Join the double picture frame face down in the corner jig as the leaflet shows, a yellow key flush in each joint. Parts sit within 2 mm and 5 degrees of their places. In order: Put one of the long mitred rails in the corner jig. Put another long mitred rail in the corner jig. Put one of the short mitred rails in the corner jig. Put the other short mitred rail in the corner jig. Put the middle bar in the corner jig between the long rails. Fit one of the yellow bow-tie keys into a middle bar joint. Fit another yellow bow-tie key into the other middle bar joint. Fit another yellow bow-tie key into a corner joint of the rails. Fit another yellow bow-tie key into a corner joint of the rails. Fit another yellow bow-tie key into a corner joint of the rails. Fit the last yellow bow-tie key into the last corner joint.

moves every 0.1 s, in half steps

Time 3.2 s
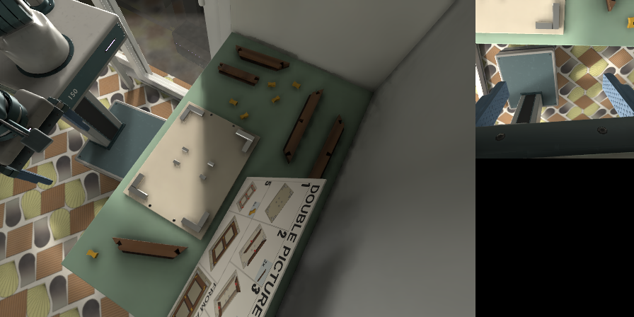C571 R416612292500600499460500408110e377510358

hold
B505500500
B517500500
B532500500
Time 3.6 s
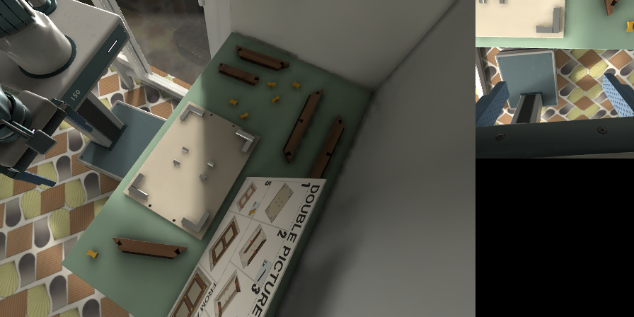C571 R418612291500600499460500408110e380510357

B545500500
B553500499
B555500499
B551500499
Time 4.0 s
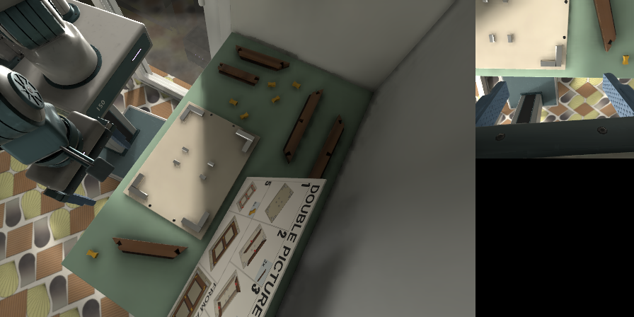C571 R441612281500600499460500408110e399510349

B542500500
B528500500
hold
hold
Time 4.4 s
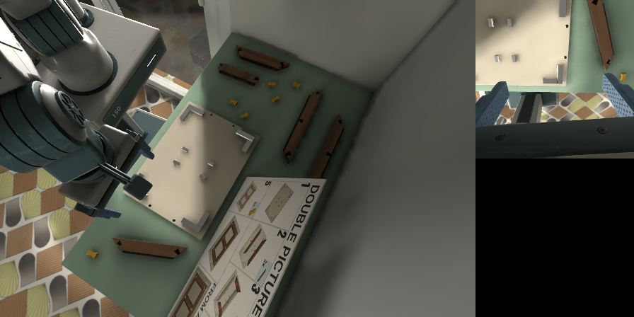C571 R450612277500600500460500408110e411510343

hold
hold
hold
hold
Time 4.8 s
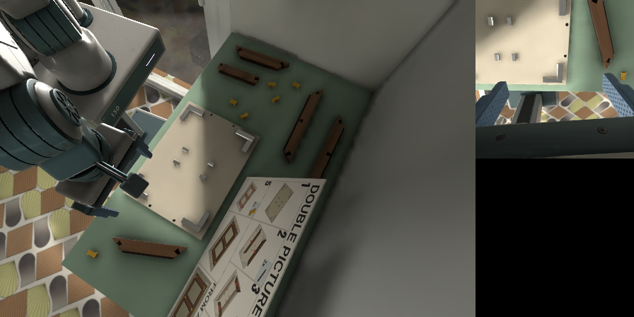C571 R450612277500600500460500408110e411510344

hold
hold
R507506504500504500460
R520512512500510500460
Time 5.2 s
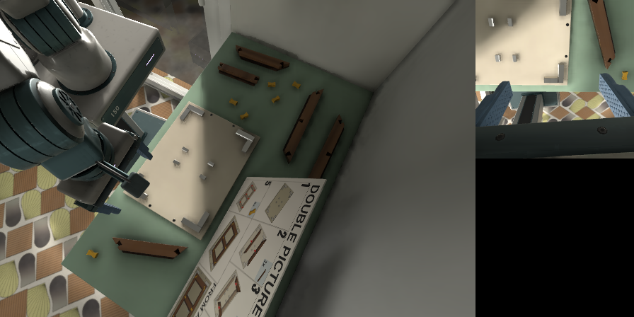C571 R451613278500600499458500409087e411510344

R548526529500522500460
R574540545500534500482
R595546558500544500500
R605548566500550500500
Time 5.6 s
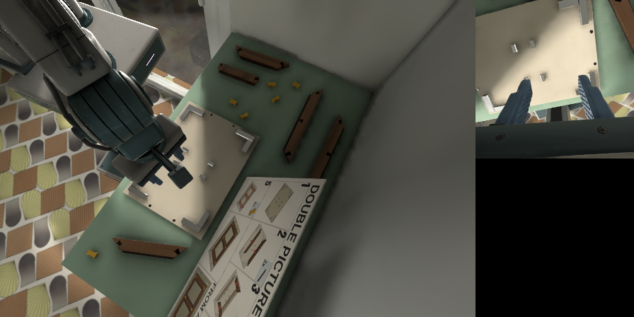C571 R468622288500600500435500424054e418512343

R609548567500552500500
R609546567500552500500
R609546567500550500500
R609548567501550499500
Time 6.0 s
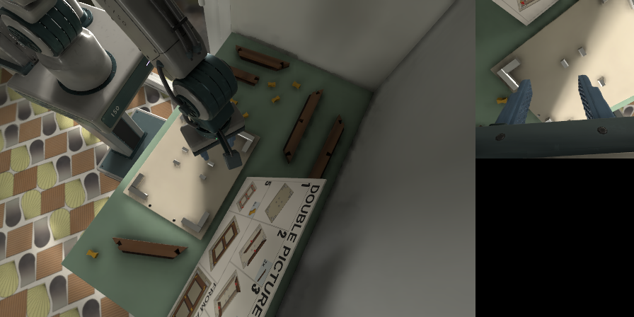C571 R492632302499600500411499454054e434518343

R608548566501552499500
R608548566500552500500
R608548569499552499500
R608548569499552499500
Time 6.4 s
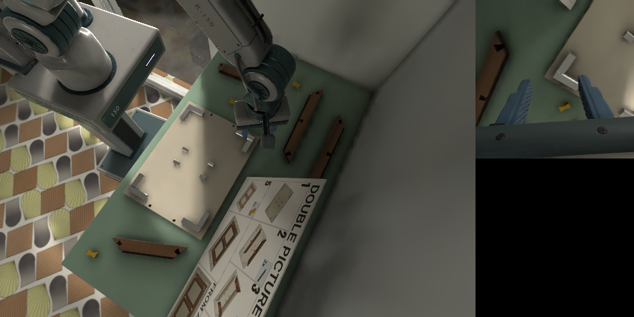C571 R516643317499600500400499492054e452528349

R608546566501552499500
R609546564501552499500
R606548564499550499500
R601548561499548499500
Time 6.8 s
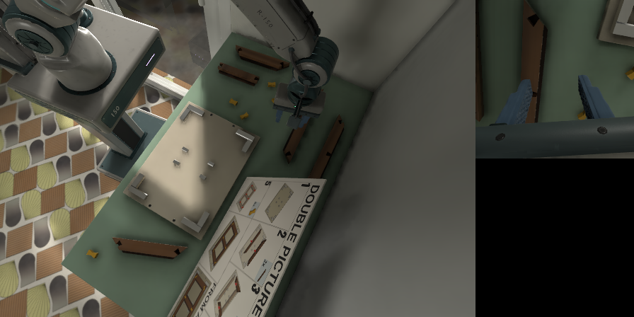C571 R539653331499600500404499529054e469543357

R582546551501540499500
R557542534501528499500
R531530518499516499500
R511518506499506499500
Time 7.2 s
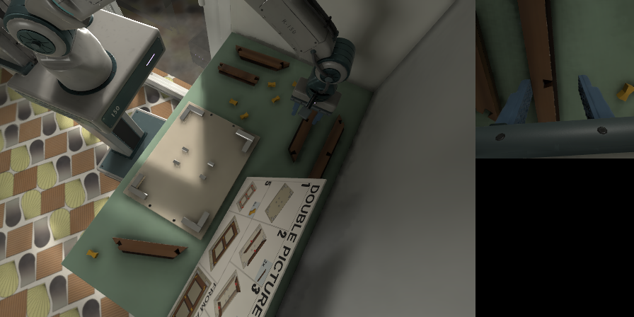C571 R550661337500600500411500546054e478557362

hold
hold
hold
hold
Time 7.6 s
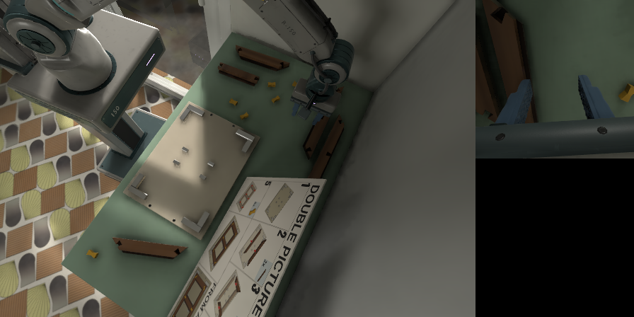C571 R550661337500600500411500546054e478557362

R511500500500500500494
R527500505500502500500
R554500510
R570502516500502500500
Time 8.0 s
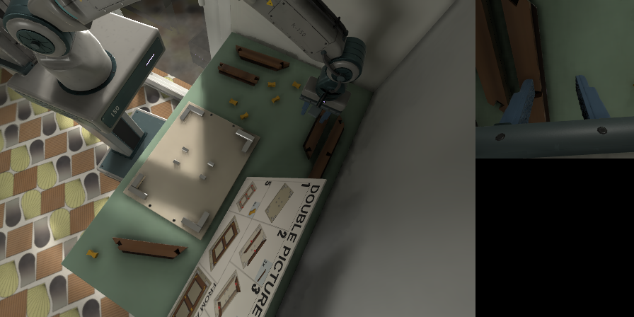C571 R558661339500600500412500547048e481563362

R559502512500504500500
R538500508
R517498503
hold
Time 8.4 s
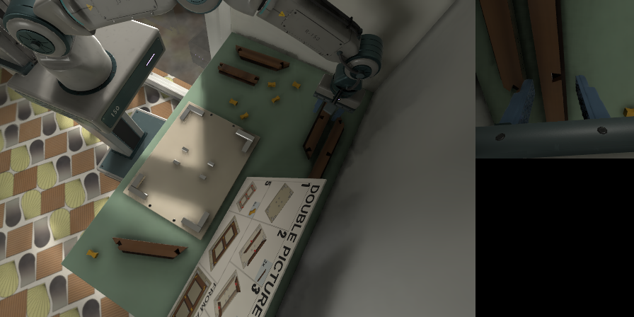C571 R565662340500600500413500549048e485573361

hold
hold
R501514499500500500496
R503530497
R503538497
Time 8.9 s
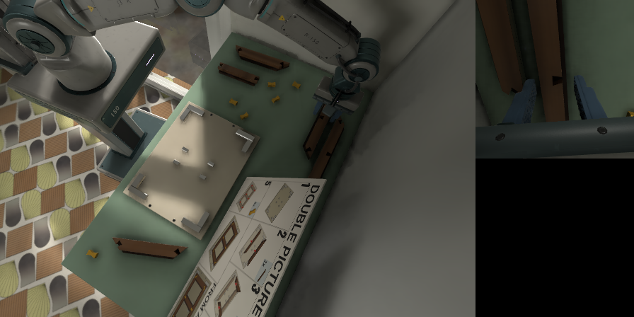C571 R566665340500600500413500549044e486576361

R501532499
R500524500
R501514499
R501508499
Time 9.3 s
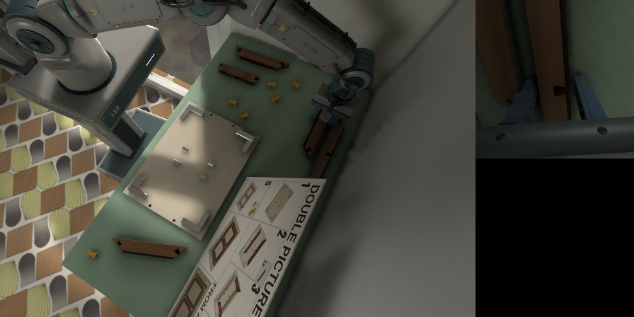C571 R566670340500600500413500549044e487579360

hold
hold
R499498501499500499460
R500498500499500499460
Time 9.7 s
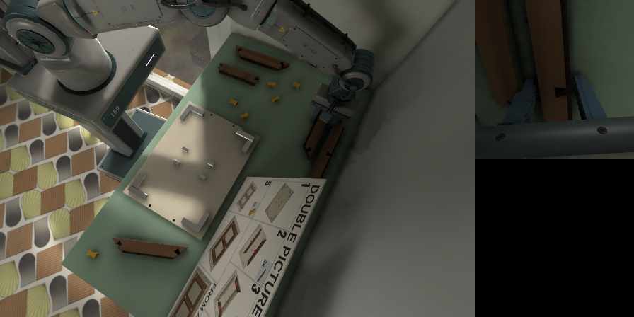C571 R566671340500600500413500549044e486579361

R500500500500500500466
hold
hold
hold
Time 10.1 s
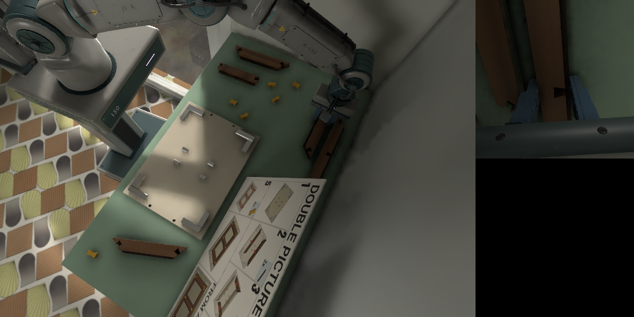C571 R566671340500600500413500549034e487579361

R500484500
R497468500
R480446500
R460438499
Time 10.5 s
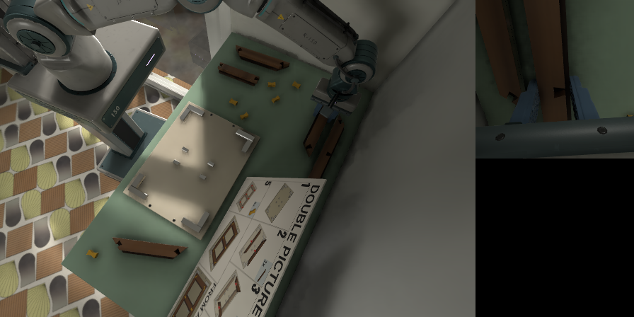C571 R565665340500600500413500549034e485573361

R425454497
R393482492
R374496485
R372498476
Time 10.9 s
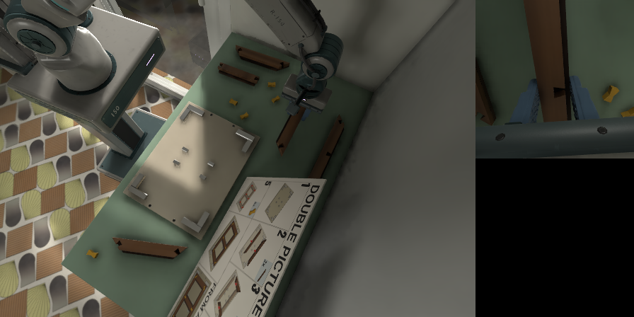C571 R540659337501600500413501549034e475550364

R378500465
R385500458
R392500448
R398500440
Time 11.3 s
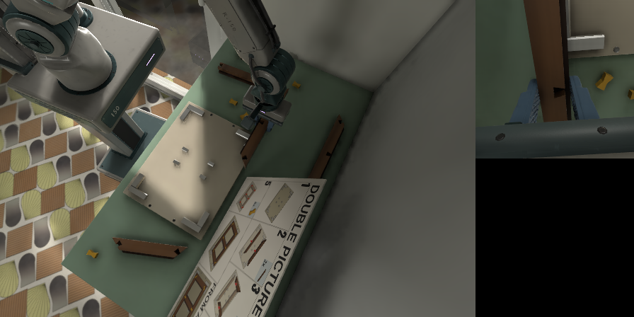C571 R516659328501600500413501549034e464537359

R404500429
R411498422500502500500
R420498414
R425500408
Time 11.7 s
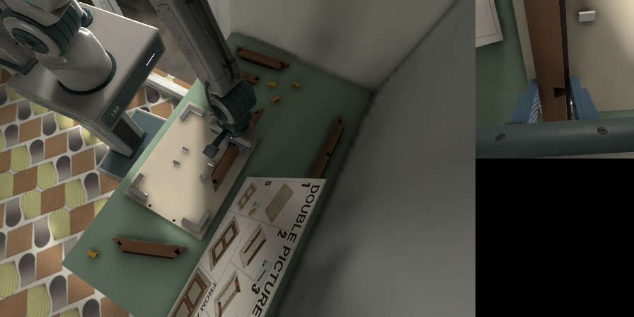C571 R499658313501600500413501550034e456531349

R437500408
R449502416
R469510441
R484518469
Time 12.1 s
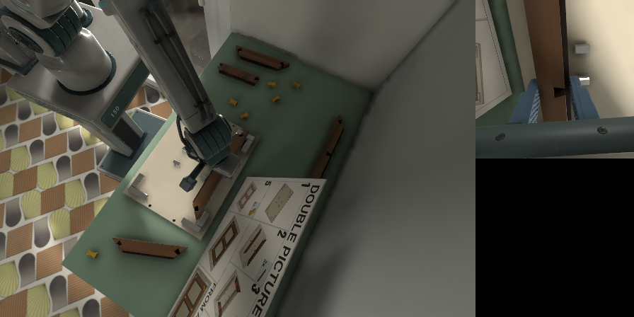C571 R487660295500600500413500550034e452531338

R495516489
R500510497
hold
hold
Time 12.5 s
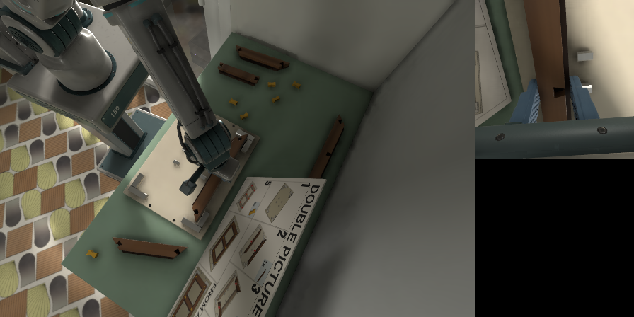C571 R486662295500600500413500550034e453533336

hold
hold
R497508497
R496516496501502501500
R497520497
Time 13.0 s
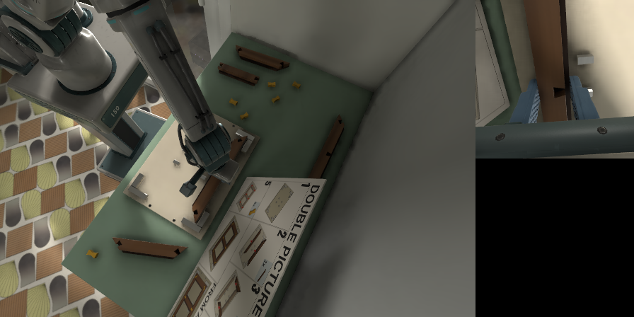C571 R486665294500600500414500550034e454534335

R501518499
R500514500
R499512499
hold
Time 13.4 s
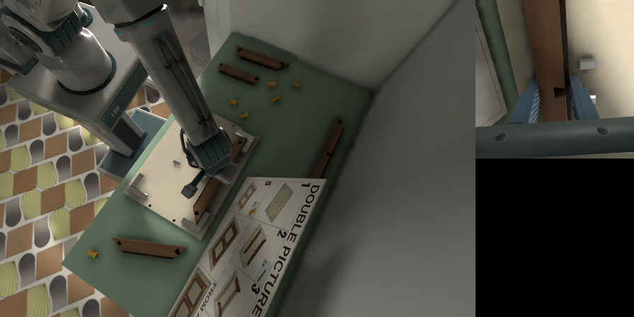C571 R486667294500600500413500550034e455536334

hold
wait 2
R500502500500500500510
hold
hold
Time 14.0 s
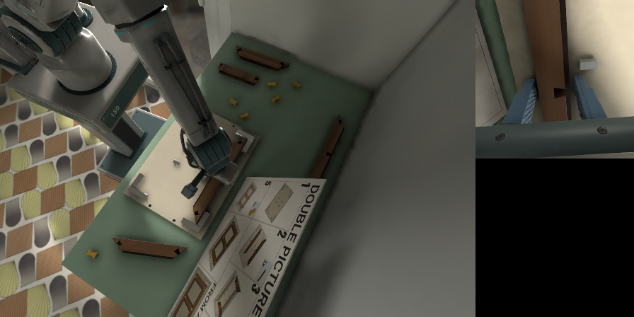C571 R486668294500600500413500550044e455536333

hold
R500490500
R501474501
R515462507500500500535
